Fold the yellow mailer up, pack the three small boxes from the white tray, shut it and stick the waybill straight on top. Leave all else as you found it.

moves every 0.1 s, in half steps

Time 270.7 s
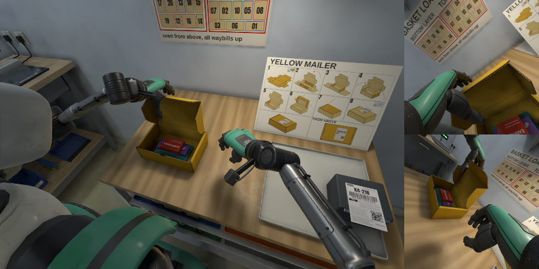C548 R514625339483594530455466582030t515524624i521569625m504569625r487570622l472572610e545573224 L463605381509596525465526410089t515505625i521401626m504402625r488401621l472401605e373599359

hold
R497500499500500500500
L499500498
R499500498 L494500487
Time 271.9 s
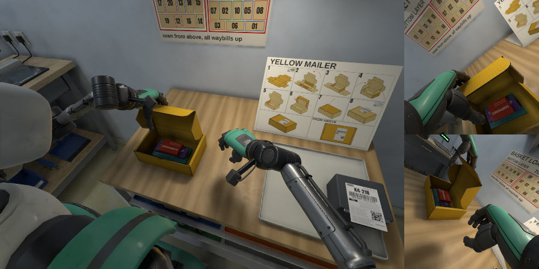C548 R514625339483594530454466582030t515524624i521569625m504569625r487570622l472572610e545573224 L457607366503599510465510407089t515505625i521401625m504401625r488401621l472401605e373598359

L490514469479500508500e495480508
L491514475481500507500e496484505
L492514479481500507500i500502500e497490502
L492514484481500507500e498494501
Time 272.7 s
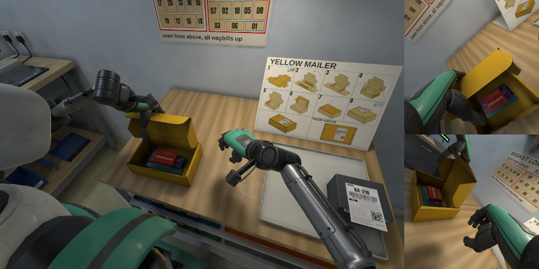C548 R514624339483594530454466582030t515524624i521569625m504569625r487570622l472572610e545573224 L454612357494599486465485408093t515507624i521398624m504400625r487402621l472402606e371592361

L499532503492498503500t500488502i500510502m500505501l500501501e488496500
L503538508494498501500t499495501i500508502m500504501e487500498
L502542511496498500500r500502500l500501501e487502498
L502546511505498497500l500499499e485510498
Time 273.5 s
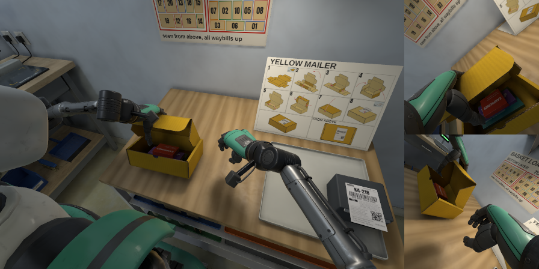C548 R514624339483594530454466582030t515524624i521569625m504569625r487570622l472572610e545574224 L455619361499600503464502407093t515506624i521398624m503399625r487401621l472397603e367590361

L504540514494498499500r500503501l500502501
L503540512496498500500
L504550514497498499500
L506556517497498499500
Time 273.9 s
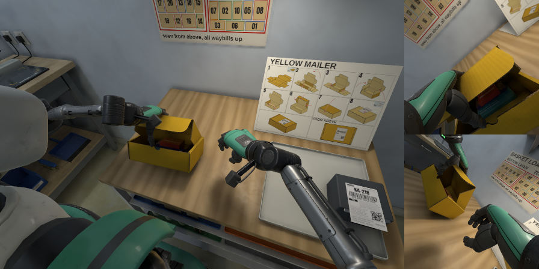C548 R514624338483594530454465582030t515524624i521569625m504569625r487570622l472572610e545573224 L456621363501600506464506407096t515513622i520399625m503400625r487402621l472398604e366592360

L505562520496498500500
L505506511498500501500
L504506510
hold
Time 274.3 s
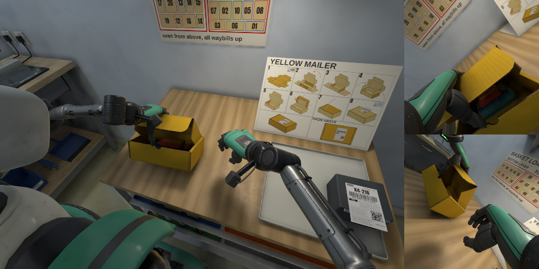C548 R514625339483594530454466582030t515524624i521569625m504569625r487570622l472572610e545574224 L457620365500600507464507407096t516513622i521402625m504402625r487404622l472399604e367592360

Ll500502501
hold
hold
L499510503
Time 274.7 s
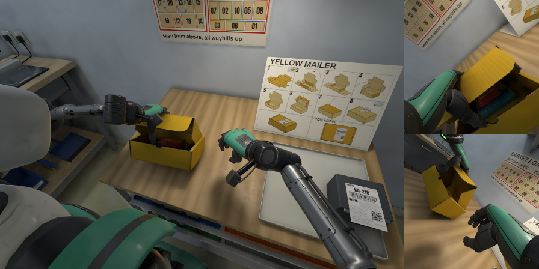C548 R514624339483594530454465582030t515524624i521569625m504569625r487570622l472572610e545573224 L457620365501600507464507407095t516512623i521401625m504402625r487404622l472400605e367592360

L499508503
L499506503
L501504502
L500504500
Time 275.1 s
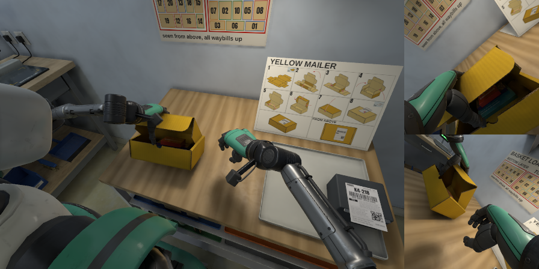C548 R514624339483594530454466582030t515524624i521569625m504569625r487570622l472572610e545573224 L457620365500600507464507407094t516511623i521401625m504402625r487404622l472400605e367591360

L500502500
hold
Lt499493502i500504501
L499502494503500498500t500499500i500501500m500501500l500501500
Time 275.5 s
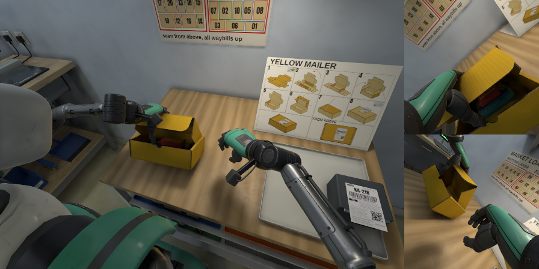C548 R514624339483594530454466582030t515524624i521569625m504569625r487570622l472572610e545573224 L457620364501600507464507407093t516510623i520401625m504402625r487404622l472400605e367591360

L496502486508500497500t500501500i500501500m500501500l500501500
L493504478510498496500t499500500m500499500l500501500
L491506475511498495500t499499500m500499500l500499500
L492508472513500494500
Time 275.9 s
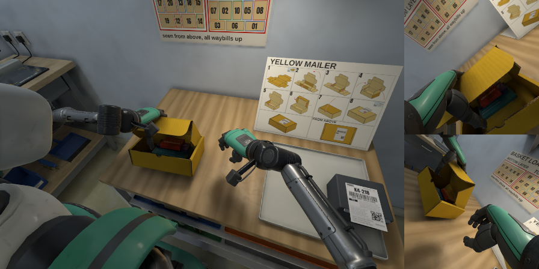C548 R514624339483594530454466582030t515524624i521569625m504569625r487570622l472572610e545573224 L456620360503599516464516408096t517511623i520401625m504401625r487404622l472401605e367592360

L491510470513500494500t499497501i500501500e499502498
L492510472511500495500m500501500
L493510474512500497500t498498501i500501501l500501501
L495512477510500496500i500501501
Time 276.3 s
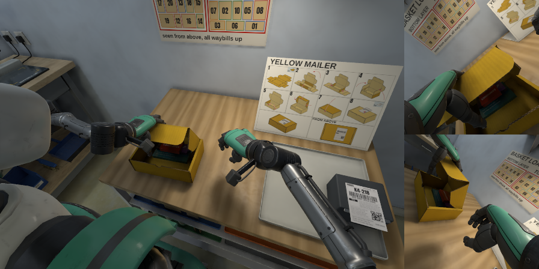C548 R514624339483594530454466582030t515524624i521569625m504569625r487570622l472572610e545573224 L454621354506597525465525410096t516512623i520400625m504402625r487404622l471400605e367592360

L496510482508500497500t499496501i500502501
L496508486506500499500
L497506488506500499500t499490503i501503501
L498504489t499487503i501506501m501503500l500501500
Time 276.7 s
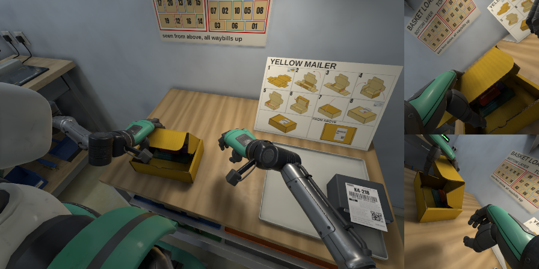C548 R514624339483594530454466582030t515524624i521569625m504569625r487570622l472572610e545573224 L453623352507595529465530411096t516510623i521399625m503401625r487403622l472401605e368593360

L497502492502500499500t499484503i500508502m501505500r500502500
Lt499482503i500511502m501506500r501503500l501502501
Lt498486502i500509502
Lt498492501i500507501m500503500
Lt498496501i501505501m500502500r500501500l500501500
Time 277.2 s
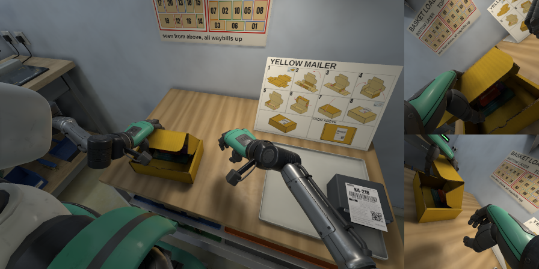C548 R514624339483594530454466582030t515524624i521569625m504569625r487570622l472572610e545573224 L453623351508595530465531412086t517502625i520400625m504402625r488404622l472402605e369594360

R499502498501496502500t500496500i500504500m500504500r500504500l500503500 Lt498500500i501504501m500501500l500501500
R496506498502482503500t500491500i500510500m500510500r500510500l500509500 Lt498501500i501503501
R491508496504470507500t500486500i500515500m500515500r500514500l500514500 Ll500501501
R489510497508464509500t500484500i500516500m500516500r500515500l501514499 Lt499498501i500502501
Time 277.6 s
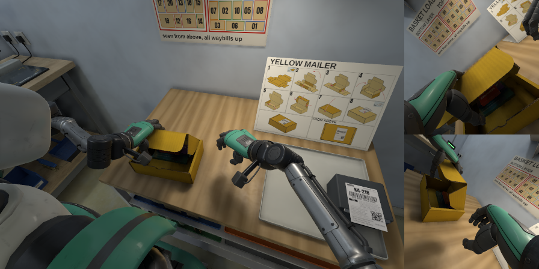C548 R513626339477593529446463576047t515516625i521578625m504578625r487579622l472581610e546575226 L453623351507595530465531412092t516507624i521400625m504401625r487404621l472403606e369594360

R487512498508462509500t500488500r500511500
R485514498506464510500 Ll500498499
R483514499505464508500l500501500 Lt499494502i500505501m500503501r500502500l500497499
R483516499507464507500 Lt499489503i500509502m500504501r500503501
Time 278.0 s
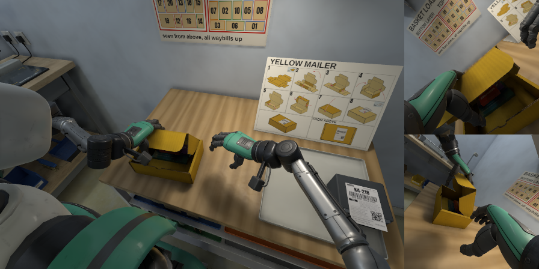C548 R509628338464590526431456557069t515505625i521589625m504589625r487589622l473590609e548579233 L453623351508595530465531411095t516509624i521399625m504401625r487404621l472400605e369594360

R481516500508464509500l499501500 Lt500485503i500511502m500506501
R478518499506464510500l499501500 Lt500478503i500513502m500507500r500504501l500502501
R477518500505462508500 Lt500474503i500516503m500509500l500503501
R478518502505464508500l500501500 Lt499481502i500513502
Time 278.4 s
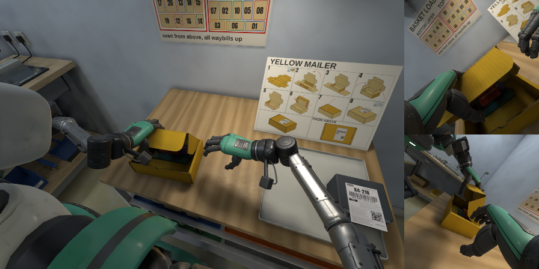C548 R505632338452586519421448534069t515504625i521589625m504589625r487589622l472591609e549585243 L453623351508595531465531412084t517500625i521400625m504402626r487404622l472400605e369594360

R476520503504468507500 Lt499489501i500511502m501505500r500501500
R473522502502482503500 Lt498495501i500508501m501503500l500502501
R468522506 Lt498499500i500505501m501502500r501500500
R465522508500500500500 Lt498501500i500504501m500501500
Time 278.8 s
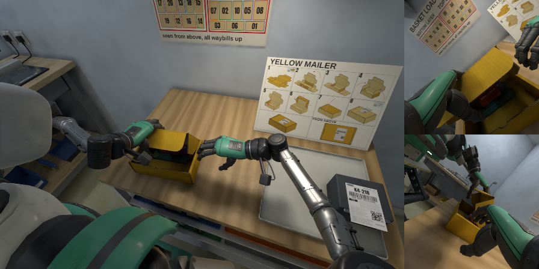C548 R499636338447584514419445521069t515504625i521589625m504589625r487589622l472591609e549589250 L453623351508595531465532412085t517501625i521401625m504402625r487404622l472402606e369594360

R468520508 Lt498500500i500503501
R482512504 Lt498500500m500501500
R494504501 Lt499500501i500503501r500499500
Lt499499501m500501500
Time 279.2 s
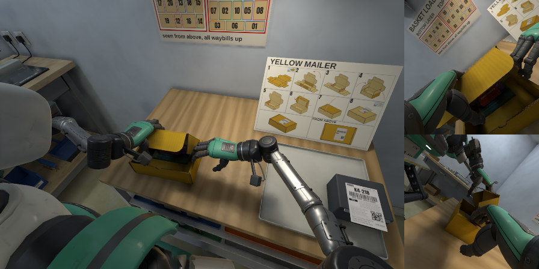C548 R494639339447584514419445521069t515504625i521589625m504589625r487589622l472591609e548591252 L453623351507595530465531412091t516506624i521400625m504401625r488404622l472402606e369594360

hold
Lt499490502i500507501m500504500
R496502493 Lt499483503i500511502m500506500
R493506481 Lt499478503i500514502m500508500r500501500
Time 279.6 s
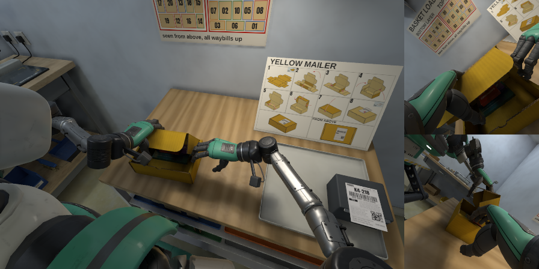C548 R494639339447584514419445521069t515504625i521589625m504589625r487590622l472591609e548591251 L453623351508595530465531412089t516504625i521400625m504402625r488403622l472402606e369594360

R492512479 Lt499484502i500511502
R497514488 Lt499491502i500508502m501504501
R500516496 Lt499497501i500506502m501502501
R500518500e500500507 Lt498499500i500505501m501502500
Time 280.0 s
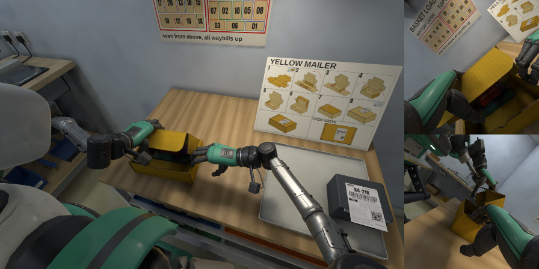C548 R493642336447583514419445521071t515504625i521589625m504591625r487589622l472591609e548591249 L453623351508595531465531412089t516504625i521400625m504401626r488403622l472402606e369594360

R498518501 Lm500503500
R498516501 Lt499491502i500508502m500505500
Lt499493501m500504500
Rm500495502 Lt499496501i501506501m500503500
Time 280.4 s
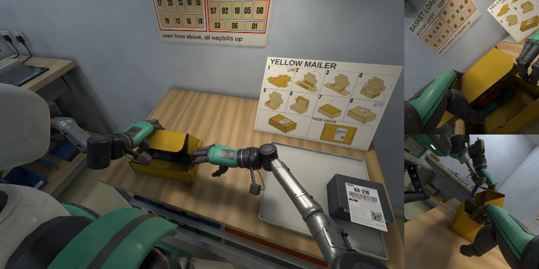C548 R494642336445582515420443521072t515504625i521591625m504593624r487590622l472591609e548591249 L453623351508595531465531412088t516504625i521400625m504402625r488403622l472402606e369594360

Rm500494502 Lt499494501m500505500r500499500
R496514500i500498501m500493502 Lt499495501m500504500r499500500
R496516500m500493502 Lt499496501i500505501m501502500l499501500
R496518500i500497501m500492502 Lt499498501i500504501
R496520500i500497500 Lt499499501i500503501m500501500r500499500
Rm500491502
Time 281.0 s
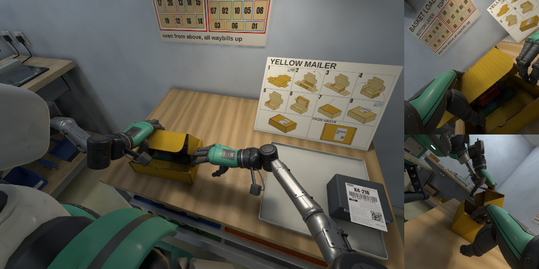C548 R494642336445582515421443520072t515504625i521590626m504593625r487589622l472591609e548591249 L453623351508595530465531412094t516509624i521399625m504401625r487403622l471403606e369594360

Rm500490502 Lt500493501i500506501m500504500r501500500l500501501
Lt500486502i500510502m500505500
Ri500497500m500489501 Lt500479503i500513502m500508500r500501500
Lt499485502i500511502r500501500l500499500
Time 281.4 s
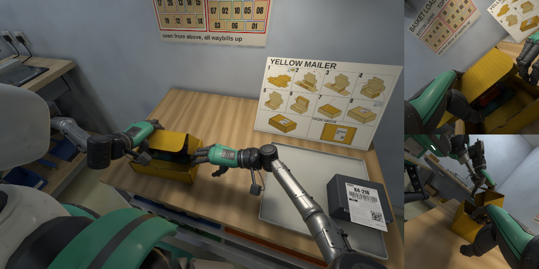C548 R494642336444582515421442520071t515504625i521589625m504592625r487589622l472591609e548591250 L453623351508595531465531412083t516499625i520400625m503402625r488403622l472403606e369594360

R496520500m500488501 L500500504t499496501i500505501m500504500
Rm500488501 L501496506t500506499i500499500m500499500r500499500l500501500
Rm500487501 L501492506t500507499m500498500l500501500
L501486506t500505500i500498500m500497500r500497500l500499499
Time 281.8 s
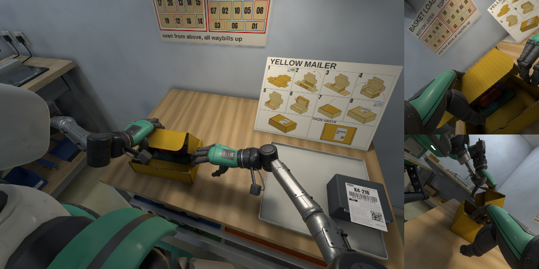C548 R493642336444582515421442520071t515504625i521589625m504592625r487589622l472591609e548591250 L453622351508595530465531412092t517507624i520399625m503401625r488402622l472404606e369593360

Rm500486501 L500478504493494500500t500502500i500497500m500497500r500497500l500499500
Ri499498500 L500472504484488501500t500501500i500497500m500497500r500497500e513484506
Rm500486501 L499468503478486502500l499497499e514470508
Rm500485501 L498464501475486501500m500499500e514462508
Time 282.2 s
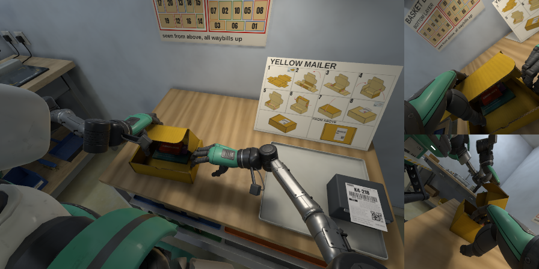C548 R493642336444582515421442520071t515504625i521589625m504592625r487590622l472591609e548591250 L453616351505598519471520406096t516509624i521396625m503397625r488399622l472401605e371590361

L498466497478488502500r500499500l500497499e510464505
L499472494480494503500t499500500i500501500r500498500l500498499e508470505
Ri500499500m500484500 L497476492483498503500l500498499e504474502
L495482489486500504500m501500500e502480503
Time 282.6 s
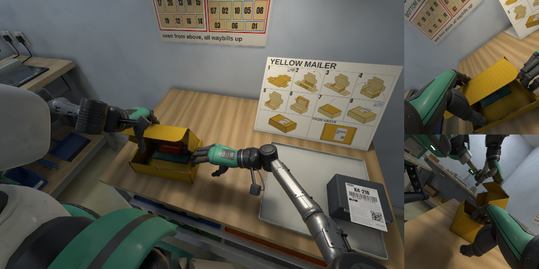C548 R493642336444582515421442520070t515504625i520588625m504591626r487589622l472591609e548591250 L452610349502600506475506403095t516509624i520400626m503397625r487397622l471399604e372584362

Rm500484500 L496484490490500504500e503482501
Rm500484500 L500494496494500501500i501496499e501492502
Ri501500501m500483500
Rm500483499
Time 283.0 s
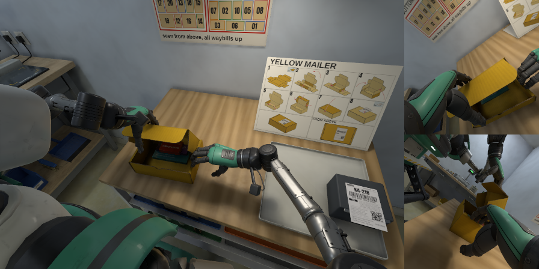C548 R493642336444582515421442520070t515504625i521588626m504591626r487590622l472591609e548591250 L452608347501600502475503403096t516509624i521398625m504397625r487397622l471399604e373581362

Ri501500500 Li500499500
Ll501499500
Rm500482499
Ri500501500 L500502504
L500504504
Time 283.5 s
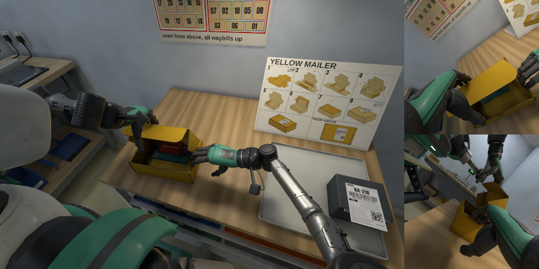C548 R493642336444582515421442520070t515504625i521589625m504591625r487589622l472591609e548591250 L452609348501600502475503403096t516509624i521397625m504397625r487397622l473400605e372581362

hold
Rm500482499
hold
Lt499497500i500503500m500503500r500502500l499500500
Ri500501500m500481499 L498504497494500501500t499494501m500501500r500503500
L495508489488500503500t500485503i500506502m500503501e496494500
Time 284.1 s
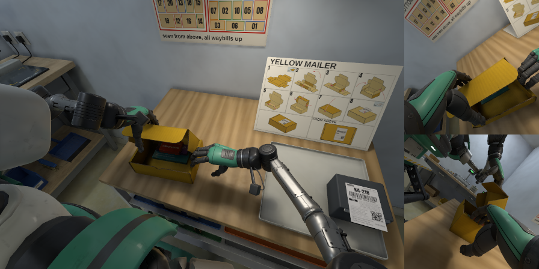C548 R493642336444582515421442520070t515504625i521589625m504591625r487589622l472591609e548591250 L452609347501600501475501403092t515506624i521400625m504399625r488399622l473401605e372582362

L493510485486500504500t500499500i500501500m500502500e493488500
L494510487486500504500t500503499i500501500e493488500
Rm500481498 L495512489486500504500i500501499e493492500
L497514492486500504500t500501499i500494498m500502500r500502500l500503501e496494500
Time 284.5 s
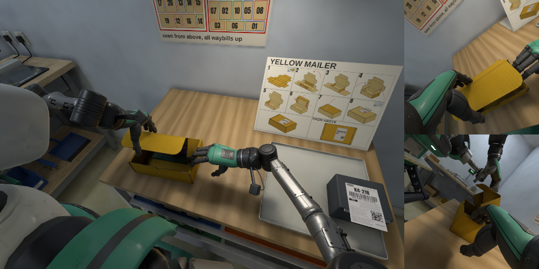C548 R493642336444582515421442520071t515504625i521590625m504590625r487589622l472591609e548591250 L450611344498600491475491403087t515504624i521403627m504401625r488400622l472402605e371579362

Rm500480498 L499514494486502504500t500496501i500495499m500501500r500504500l500501501e491494501
L498516497486500504500t500492501i500497499m500502500e491494501
R500520500 L500516500488500503500t500492501m500502500r500503500l499499500e488494500
L501516502489500502500i500502500e493496500
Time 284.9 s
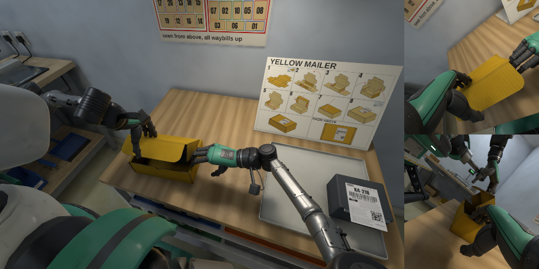C548 R493642336444582515421442520070t515504625i521590625m504590625r487589622l472591609e548591250 L450614342496598482476482405082t515498625i521400626m504402625r488404622l472403606e369578362

Ri500499500m501480499 L503510501491500501500t500496500i500502500m500503500r500502500l500502501e497496499
L501506502496500500500
L501502502t500496500i500502500m500504500r500500499l500499500
Lt500495500i500504501m500504501
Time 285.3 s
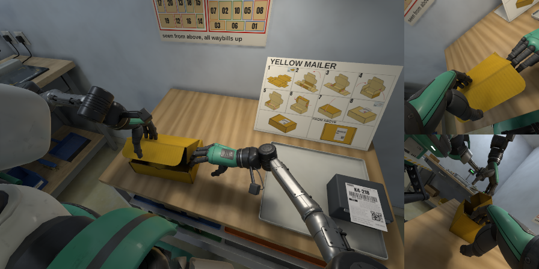C548 R493642336444582515421442520070t515504625i521589625m504590625r487589622l472591609e548591250 L450615342495598479475479405076t515494625i521402626m504404625r488406622l472405607e369578362

L501502502500500500500t500494500i500504501m500505501r500503500l500502501
L503506505503500501500t500494499i500505500m500506500r500504500
L504512510504500500500t500494499i500505500m500506499r500504500l500502501e497490499
L503516512506500499500t500492499i500506500m500507500e494484499
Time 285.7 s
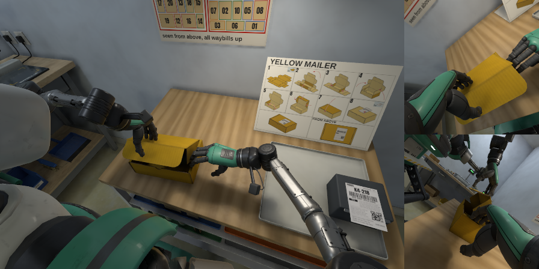C548 R493642336445582515421442520070t515504625i521589625m504590625r487589622l472591609e548591250 L450616343495598481475481405063t515486625i521408626m504409625r488409621l472407608e369577362

L503520512508498497500t500509500i500503499m500502500e493486500
L502524511516498495500l500501500e497494499
L504526510522500493500
L504522510518500496500t500505500
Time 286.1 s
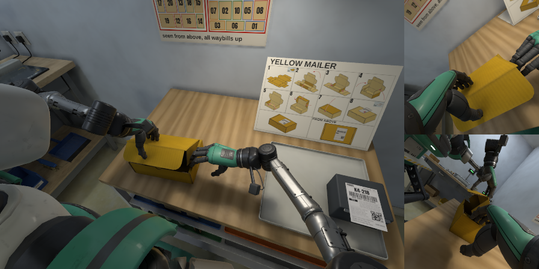C548 R493642336445582515421442520070t515504625i521589625m504590625r487589622l472591609e548591250 L450621345499600492475492403068t515494625i521411625m504411625r488410621l473409608e368575362

Rm500480499 L503518512511500498500t500503500
L504516514506500499500l500501501
L505518516506500499500l500502501
L504522518508500497500l500501500
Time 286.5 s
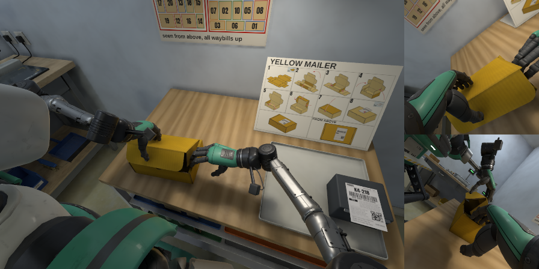C548 R493642336445582515421442520070t515504625i521589625m504589625r487589622l472591609e548591250 L451624348500600498475498403073t515499624i521411625m504411625r488410621l473409609e368576362

L505528520509500499500t500497500l500499500
L504528518506500499500t500495500
L505524516504500500500t500493500
Rm501480499 L503514512t500494500i500501500m500501500r500502500l500502501
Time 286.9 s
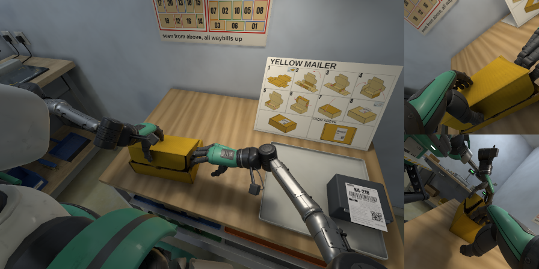C548 R493642336445582515421442520070t515504625i521589625m504589625r487590622l472591609e548591250 L452629350501600503475503403075t515501624i521411625m504411625r488410621l473408608e368578362

Lt500490501i500504500m500503500r500507500l500506501
hold
hold
hold
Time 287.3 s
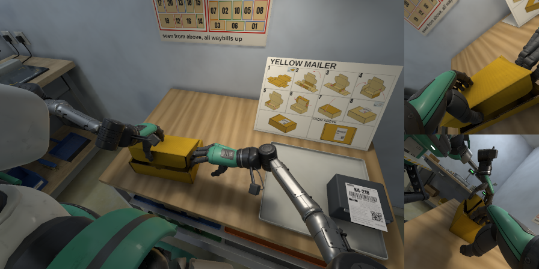C548 R493642336445582515421442520070t515504625i521589625m504589625r487589622l472591609e548591250 L452629351501600503475504403072t515499624i521413625m504412625r488416621l473414609e368578362

hold
L500508504502498499500t500494500i500501500m500501500
R500520500 L502510503503500498500t500495500i500500501
R500508500 L502512503504500500500t500496501i500499500m500500501
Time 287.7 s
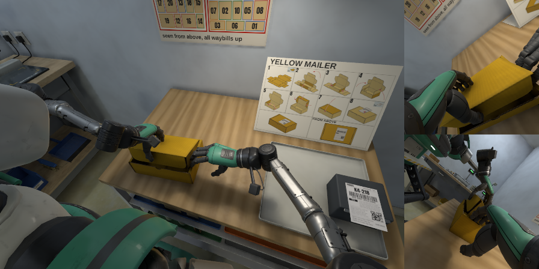C548 R493642336445582515421442520070t515504625i521589625m504589626r487590622l472591609e548591250 L452630351502600505475506403072t515500624i521413626m504412624r488416621l473414609e368579362

R504496500m501481498 L501514502504500500500t501496501
R521484496 L500516500
R540476492497502495500t500502500i500497500m500489498r500497500l500498500 L501514497t501489501i500501500m500502500
R540468492496512490500t500508500i500492500m499501501r500492500l500492500 L499514494t500487501i500503500
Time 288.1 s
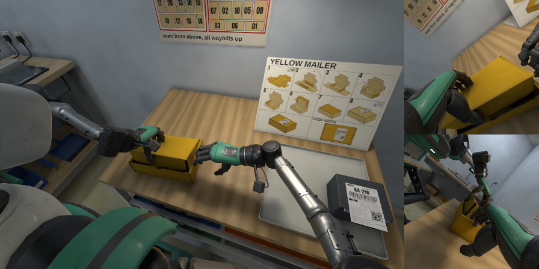C548 R497638335447583514420445522060t515505625i521588625m505572624r487589622l473590609e549589247 L452631351502600508475509403076t515502624i521412625m504410625r488416621l473414609e369580362

R531470493493522485500t500511500i500488500m499499501r500488500l500489500 L499514494494500501500
R524470497492528484500t500511500i500488500m500497501r500488500 L499514494489500502500t501490501i500502501m500503501r500498501l500498500
R522472498492530484500t500511500i500488500m500496500r500488500l500491499 L499514494488500503500t501495501i500499501m500501501r500494501l500494499
R520474497491530482500t500510500i500490500m500496500r500490500l500495500 L499514494486500504500t500499500i500497500m500500501r500492500l500493499
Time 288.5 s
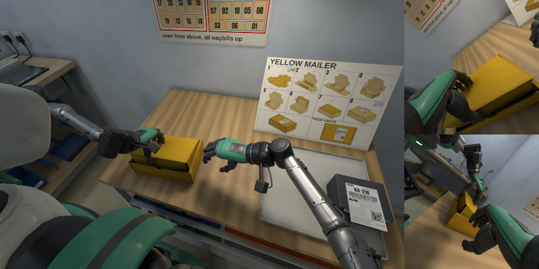C548 R503632334459589519420455539040t515517625i521574625m504570625r487575622l473578609e549582238 L452632350502600506475506403077t515500624i521410626m504407625r488414622l473411609e369580362

R516476499491530482500t500509500i500495500r500495500l500495500 L500514496483500503500t500501500i500495500m500498501r500491500l500494498e494502499
R510478501490528485500t500504500i500497500r500497500l500495500 L500516496479500504500t500499500i500496499l500496498e490502499
R504480500492526486500t500500499m500500501 L498518497475500506500t500498500i500496499
R502486499496518490500t500504499i500496499m500498500 L499518498480500505500i500499500
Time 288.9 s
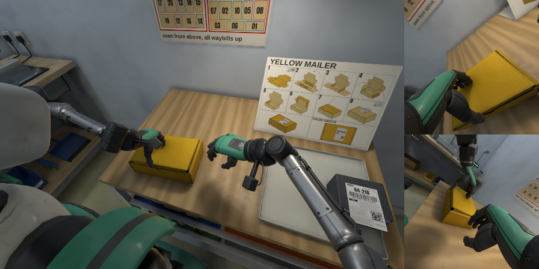C548 R506628334474595520425468558028t515524624i521568626m504568625r487569622l473571609e547577231 L452635348499600495476495403082t515502624i521405625m504404625r488405622l473408608e368581362

Rt500502500i500499500m500499500r500499500 L499516498485500502500
Rt500505499i500497499 L499514498488500503500i500501500m500502500
Rt501510498i500495499m500498499 L499518498488502503500i500501500
Rt500499500i500501500m500501500
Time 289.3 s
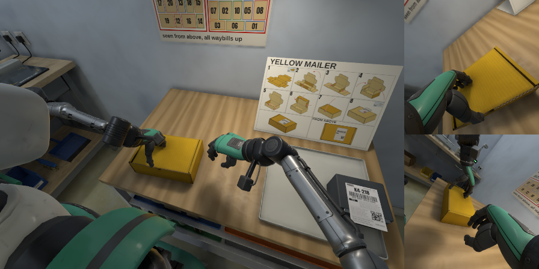C548 R506627334476595520427469560020t515530623i521564625m504566625r487568622l473570609e547577230 L452635349498599489476489404081t515500624i521405625m504404624r488405622l473408608e367582362

L500518496492500503500m501502501
Li500501500m501502502
Lm501503502
hold
Li501502501
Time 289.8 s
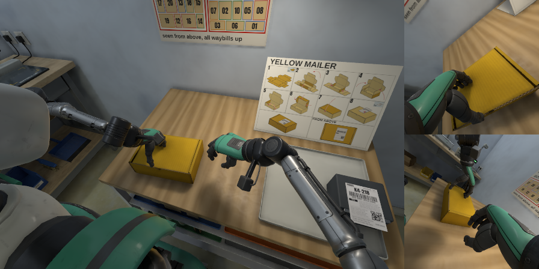C548 R506627334476595520427469560026t515526624i521567625m504567625r487568622l473570609e547577230 L452635349498599489476489404080t515500624i521405625m503405624r488405622l473408608e367582362

R516492499501508502500 L497504495m501503503
R541480494505520504500 L497478495
R559468485509528506500 L498462497491510501500t500493500i500507500m500508501r500504500l499506501
R564464479509532506500 L499462498494522499500t500488500i499510500m500510499r500510500l499506501
